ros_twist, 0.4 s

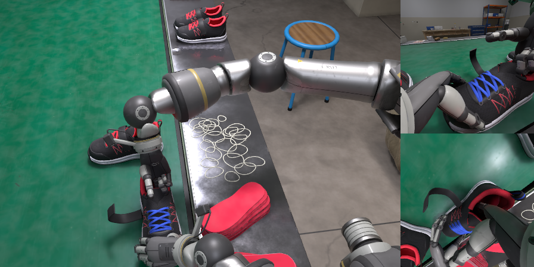R 806 -133 93, -9 94 -32, -10 -33 -94, 81, tips 13 -11 103, 22 118 84, 3 118 95, -8 33 55, -18 33 50. L 801 -74 26, 1 -62 -79, -100 0 -1, 75, tips 13 5 105, 17 -83 106, 4 -83 106, -11 -87 103, -22 -80 89. Camera 773 378 788, -10 -71 -70, -99 14 0

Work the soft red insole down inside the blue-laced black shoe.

right_twist: {linear: {x: 0.005, y: -0.006, z: 0.027}, angular: {x: -0.09, y: 0.03, z: 0.00}}
right_gripper: {position: 0.081}
right_thumb: {thumb_x: 0.000, thumb_y: 0.000, thumb_z: 0.000}
right_index: {index_x: 0.000, index_y: 0.000, index_z: 0.000}
right_middle: {middle_x: 0.000, middle_y: 0.000, middle_z: 0.000}
right_ring: {ring_x: 0.000, ring_y: 0.000, ring_z: 0.000}
right_little: {little_x: 0.000, little_y: 0.000, little_z: 0.000}
left_twist: {linear: {x: 0.000, y: 0.000, z: 0.000}, angular: {x: 0.00, y: 0.00, z: 0.00}}
left_gripper: {position: 0.060}
left_thumb: {thumb_x: 0.000, thumb_y: 0.000, thumb_z: 0.000}
left_index: {index_x: 0.000, index_y: 0.000, index_z: 0.000}
left_middle: {middle_x: 0.000, middle_y: 0.000, middle_z: 0.000}
left_ring: {ring_x: 0.000, ring_y: 0.000, ring_z: 0.000}
left_little: {little_x: 0.000, little_y: 0.000, little_z: 0.000}
